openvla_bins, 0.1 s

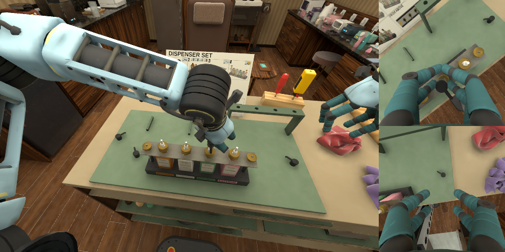R 398 -1 388, 0 67 74, 96 21 -20, 43, tips 18 -30 131, 19 30 131, -19 30 131, -19 -30 131. L 78 29 416, 25 33 91, 69 60 -41, 0, tips 19 5 128, 19 -5 128, -19 -17 131, -19 17 130. Base. Camera 546, 0 -67 -74

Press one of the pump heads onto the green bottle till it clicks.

128 128 128 128 128 128 99 128 128 128 128 128 128 128 128 128 128 128 128 127 128 128 128 128 128 0 128 128 128 128 128 128 128 128 128 128 128 128 128 128 128
